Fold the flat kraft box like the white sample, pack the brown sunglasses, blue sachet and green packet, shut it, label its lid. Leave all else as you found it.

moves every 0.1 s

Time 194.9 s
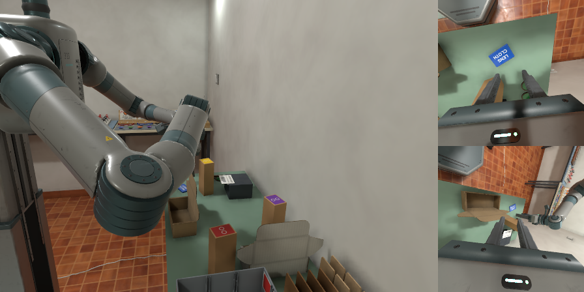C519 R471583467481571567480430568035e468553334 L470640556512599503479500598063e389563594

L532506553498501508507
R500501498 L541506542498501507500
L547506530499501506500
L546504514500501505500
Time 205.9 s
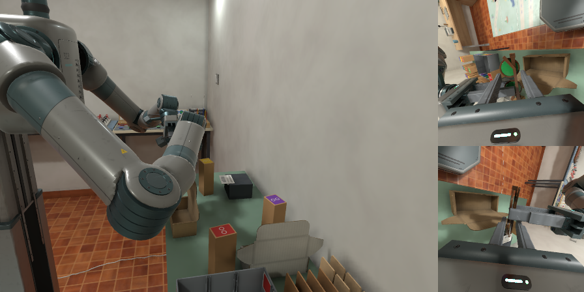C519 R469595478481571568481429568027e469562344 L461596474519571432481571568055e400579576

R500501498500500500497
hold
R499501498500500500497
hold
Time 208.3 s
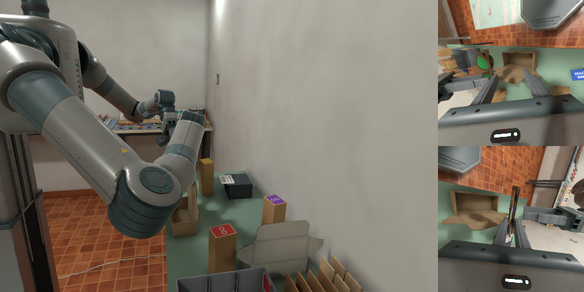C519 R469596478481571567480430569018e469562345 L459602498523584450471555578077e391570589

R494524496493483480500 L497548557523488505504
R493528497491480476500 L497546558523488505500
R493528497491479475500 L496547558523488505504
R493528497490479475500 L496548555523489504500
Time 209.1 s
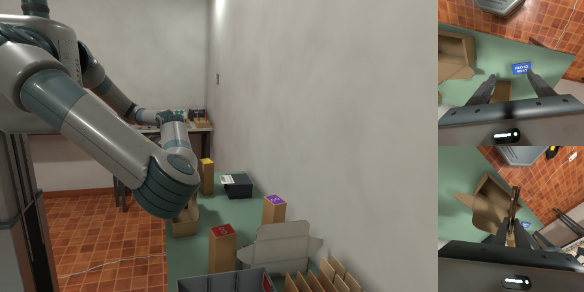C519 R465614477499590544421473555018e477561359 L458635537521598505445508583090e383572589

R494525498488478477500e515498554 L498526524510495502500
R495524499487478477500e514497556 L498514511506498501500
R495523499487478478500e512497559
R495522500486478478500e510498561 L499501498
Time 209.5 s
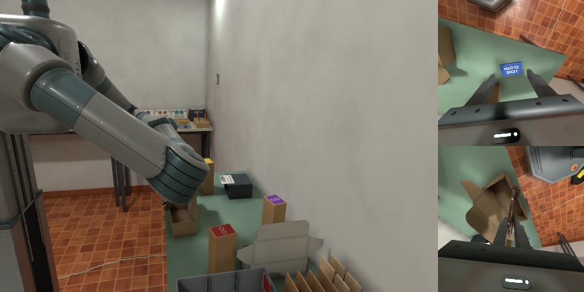C519 R463622477515594531405504532018e480560371 L457642543519597514441500581090e383574588

R495521501486479479500e507498564
R496520502485479479500
R496518502484478480500
R495518503483478480500
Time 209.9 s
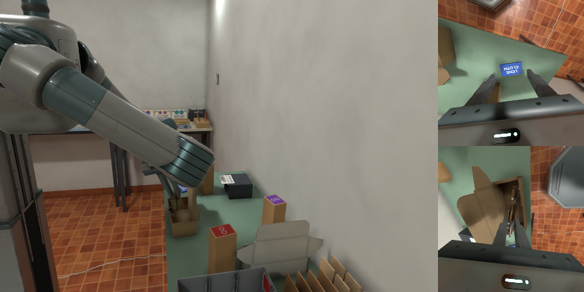C519 R461629478531593520405531504018e483559387 L457642543519597514441500581090e383574588

R496515503485480481500
R496513502488484484500
R498509500492489489500
hold
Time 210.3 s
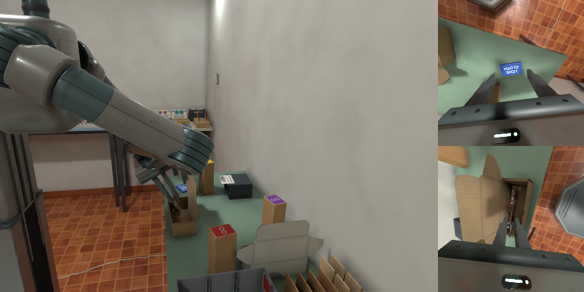C519 R460633480546588514415548479018e482559402 L457642543519597514442500581090e383574588

hold
hold
hold
hold
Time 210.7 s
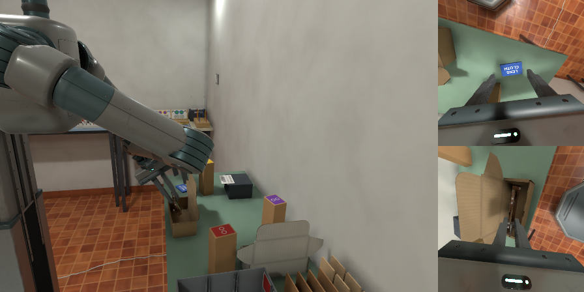C519 R460634480547587513416548476018e482559403 L457642543519597514442500581090e383574588

hold
R499501499
R498500499
R498500500
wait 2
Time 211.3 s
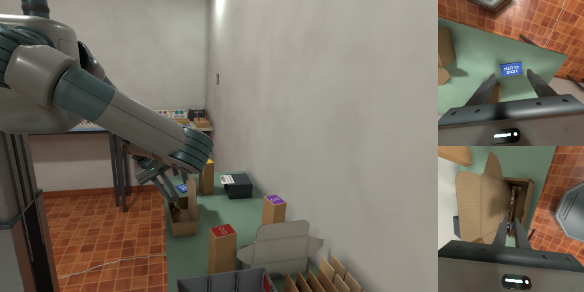C519 R460634480546588513416548476018e482559403 L457642543519597514442500581090e383574588

hold
R505513501
R511525504
R516534505e493507514
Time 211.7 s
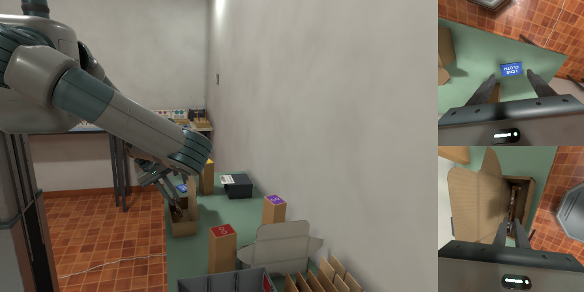C519 R462639481547588513416548477018e481560403 L457642543520597514442500581090e383574588

R517534505
R515530504
R512526503
R509519501
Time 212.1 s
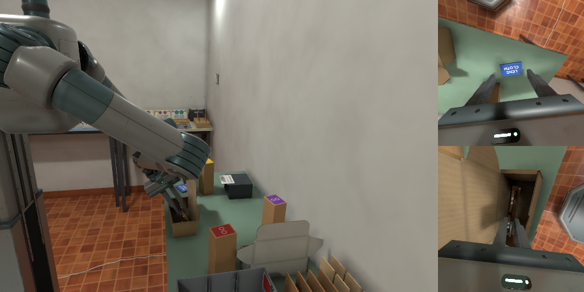C519 R467649483547588513416548477018e480562403 L457642543519597514442500581090e383574588

R506513500500499500509
R503507500500499501500
R501504499499500502500
R498501498499500504500
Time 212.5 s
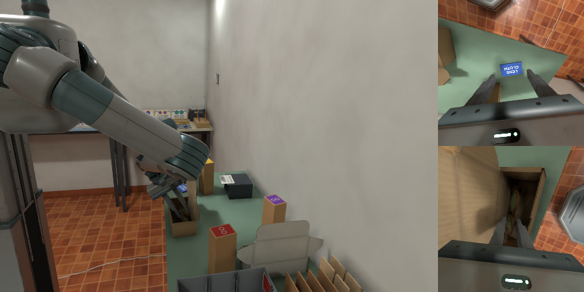C519 R469651483545588513415547476027e479563402 L457642543520597514442500581090e383574588

R496499497498500506500
R493498496497500508500
R492496496497500510500
R491495496498500509500
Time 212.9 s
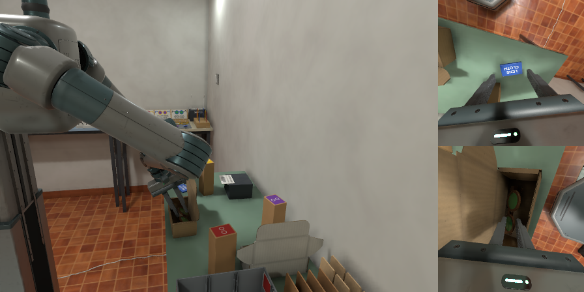C519 R467650483536593510411537475027e481562401 L457642543519597514442500581090e383574588

R491493497498500507500
R491492497499500505500
R492491496499500504500
hold
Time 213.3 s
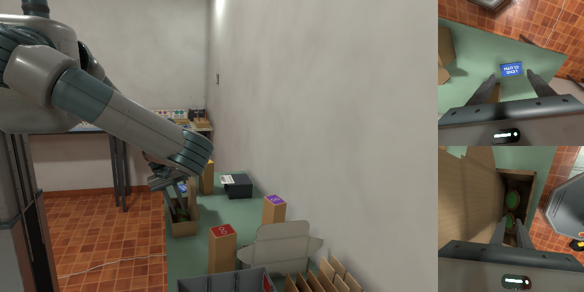C519 R464647482530595509409531474027e482560400 L457642543520597514442500581090e383574588

hold
hold
hold
hold
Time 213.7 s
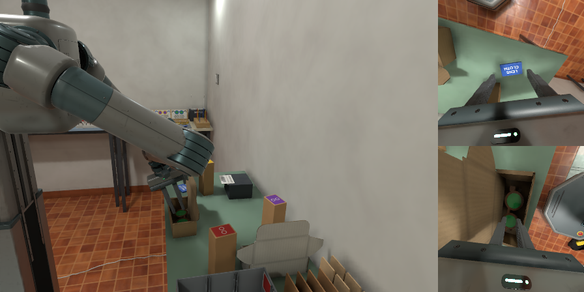C519 R464647482530595509408531474027e482559400 L457642543519597514442500581090e383574588

hold
hold
hold
hold
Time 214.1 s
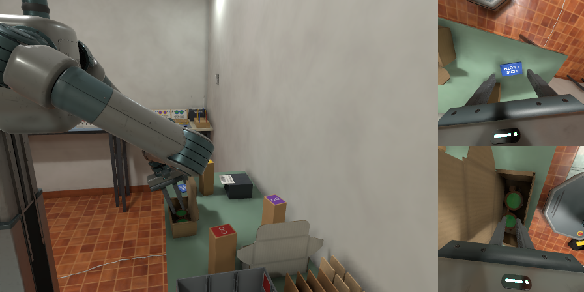C519 R464647482530595509408531474027e482559400 L457642543519597514442500581090e383574588

hold
R496486498e503490519 L502514501
R494472495 L504526503
R495462487500499501500 L505533504
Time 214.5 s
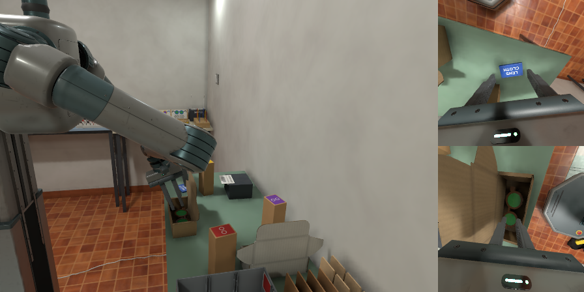C519 R463641481530595509408531474027e484557400 L459647544519597514442500581090e383575587

R499464476501499503500 L504530503e494500501
R506472463502499504500 L503522501
R512481453503499506500 L502516500
R516488447503499507500
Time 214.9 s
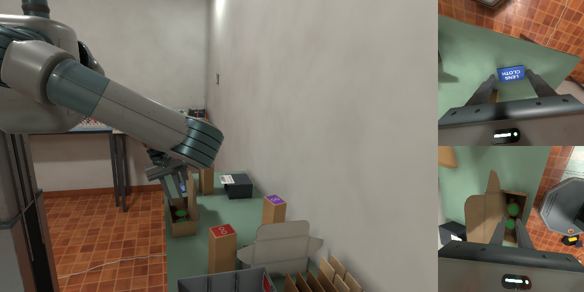C519 R465631469524596512407527474027e488549387 L460655545519597514442500581090e382577585

R518490446504499507497 L500505499500500500497
R518490446504499507500
R518490446504499507497e498472445 L499501499500500500497
R518489446503499507500
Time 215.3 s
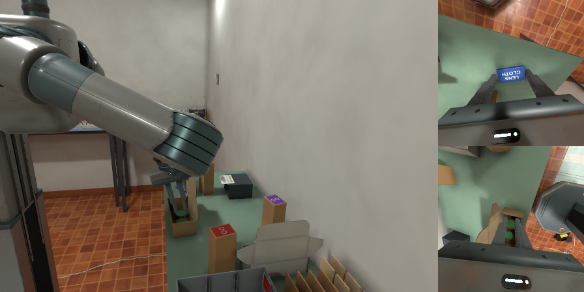C519 R471627451516597517406520474021e486541360 L460655545519597514441500581084e382577585

R518489448503499507497 L499500499500500500497
R515492455503499506500
R511494465503499505497 L499500498500500500497
R506497478
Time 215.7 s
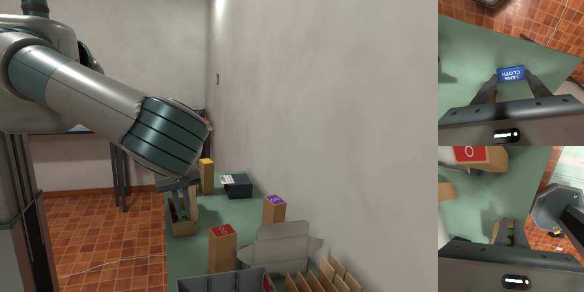C519 R475624436509597521405514473015e480532339 L460655545519597514441500581078e382577586

R503499490500500501497 L499500498500500500497
hold
R500501499500500500497 L499501499501500500497
hold
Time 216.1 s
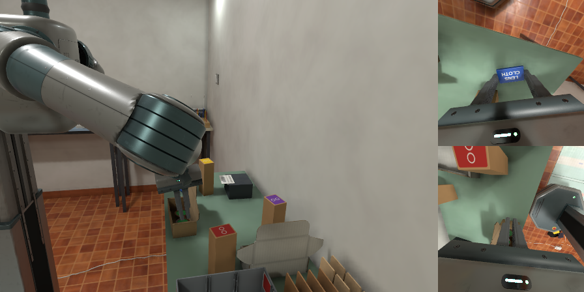C519 R476624435508598520405514473008e479531337 L460655546520597514441500581073e382577585

R499501497500500500497
L499501498500500500497
L498493496
L495478493500500500497
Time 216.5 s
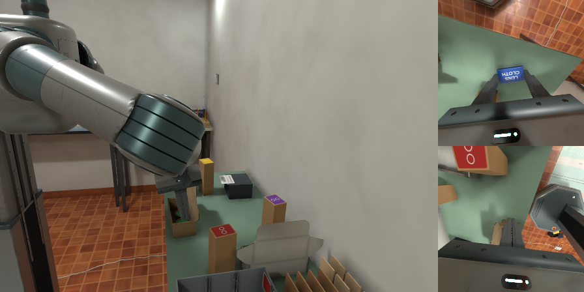C519 R476624435508598520405514473000e479531337 L460654545520597515441500581071e382577585

R500501499 L490466483500501500500
L482466468500504500500
L477473453500506500500
L474480443500508500500e504508492
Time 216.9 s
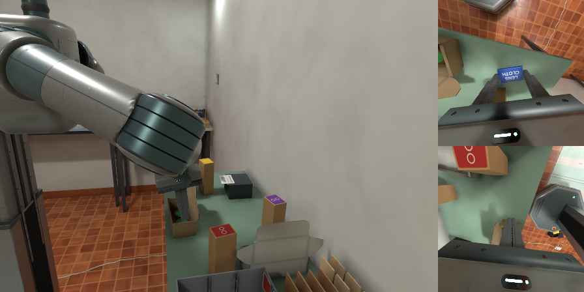C519 R476624435508598520405514473000e479531337 L454643534521597513445500584070e383577585

L476484438500508501500
L480486435500509501500
L488486434500509501500
L497486433500510500500
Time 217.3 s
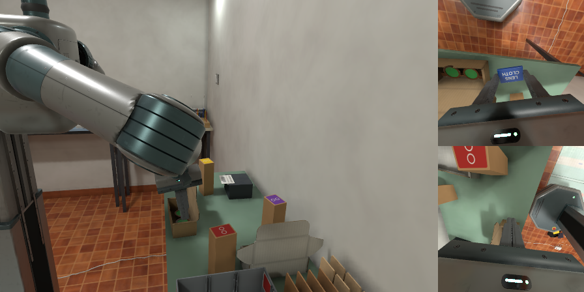C519 R476624435508598520405514473000e479531337 L447637513522597511454500589069e389585575

L508485434500510500500e534515465
L518486436500509500500e540510464
L527486439500509501500
L533487442500509501500
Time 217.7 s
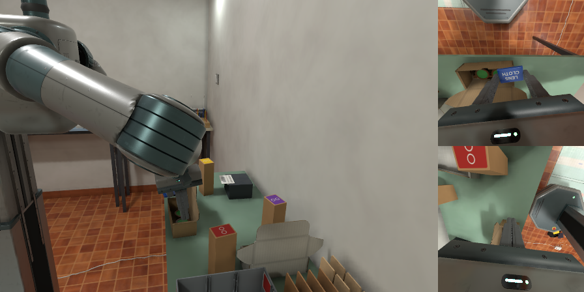C519 R476624435508598520405514473000e479531337 L453632491523597509465500594069e404592557

L536491447500508500500e546488475
L535500455500507500500e540484485
L528509467500505500500e526486495
L517516482
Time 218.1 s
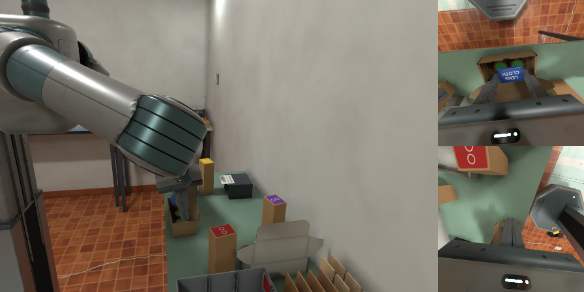C519 R476624435508598520405514473000e480531337 L465632476523597508472499596069e420589544

L508515493
hold
L500505499
hold
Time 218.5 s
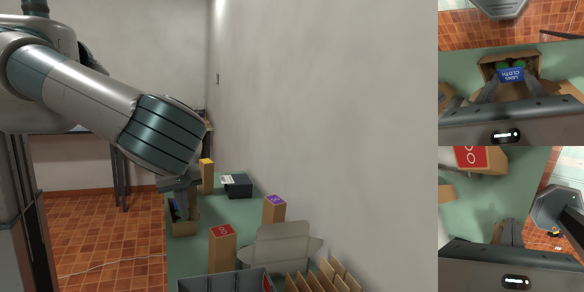C519 R476623435508598520405514473000e479531337 L466635476523597507472499596069e421589543

hold
hold
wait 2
L500500500
hold
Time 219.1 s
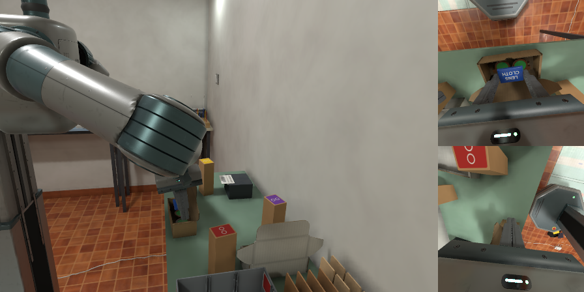C519 R476624435508598520405514473000e479531337 L466636476523597507472500596069e420589543

hold
hold
L502514500
L505527501
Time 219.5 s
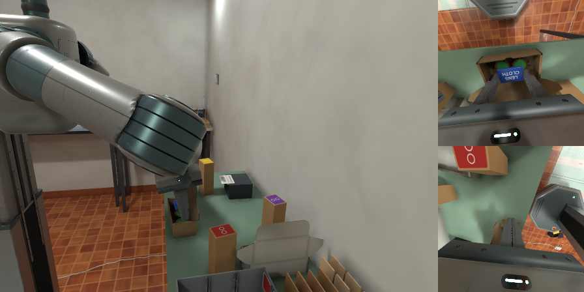C519 R476624435508598520405514473000e479531337 L467637476523597507472500596069e420589544

L507535502
L507533501
L506526501
L504520500500500499517
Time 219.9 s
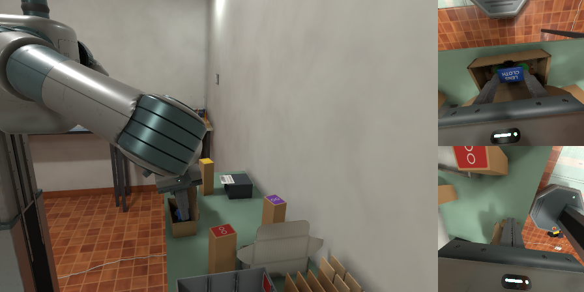C519 R476624435508598520405514473000e479531337 L470648477523597507472499596069e417591544

L502512500
hold
hold
hold
hold
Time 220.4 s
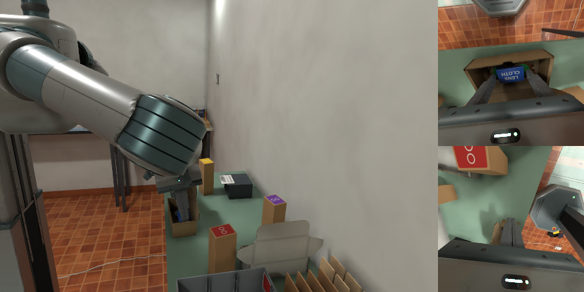C519 R476624435508598520405514473000e479531337 L470650477524597507472500596086e416592544

L495484497e501493514
L491467497e505490515
L489452500e507487518
L489449507e505485522
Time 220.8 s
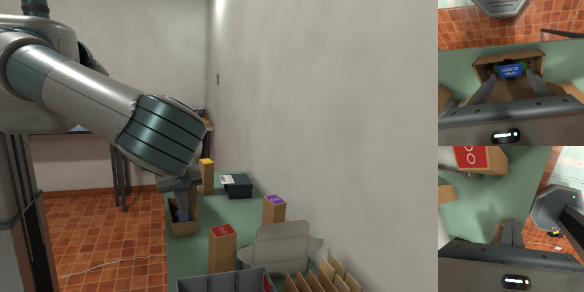C519 R476624435508598520405514473000e479531337 L467639477524597507472500596086e419590545

L491448520e508475536
L493449532e514458553
L495450541e517441566
L495450544500499501497e516428572
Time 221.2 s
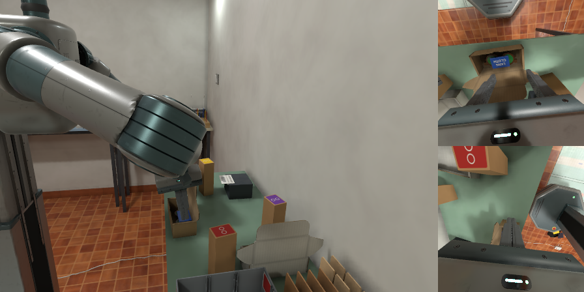C519 R476624435508598520405514473000e479531337 L466621489524597507472500596086e425579556

L495451545500499501497e510421572
L495451545500499501497e502418570
L495451545e488427565
L495450545500499501497e475439560
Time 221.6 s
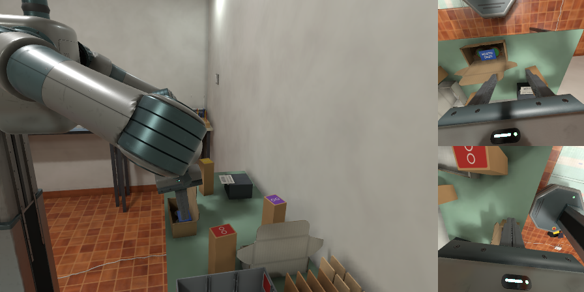C519 R476624435508598520405514473000e479531337 L465603505524597507472500596079e431554575

L497452546
L500454548500499501500
L505459551
L511465554501499501495
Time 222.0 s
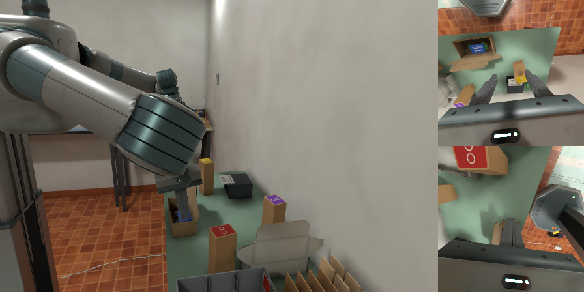C519 R476624435508598520405514473000e479531337 L465588523524597507471500596074e423538590

L519475555
L527485555
L534498554500499500500
L538509551500498500495
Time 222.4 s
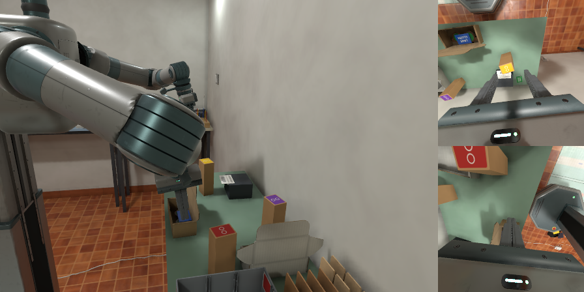C519 R476624435508598520405514473000e479531337 L476583542523597507470500595069e412530599

L541522544
L543533537e488507504
L543542528
L543548522501499499495
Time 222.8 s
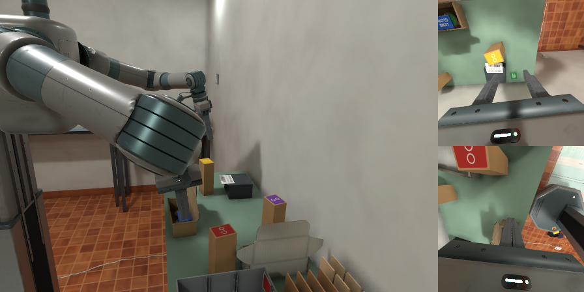C519 R476624435508598520405514473000e479531337 L491594555522597507469500595064e410531600

L541552516
L540554513
L540554512
L540555512501499499496
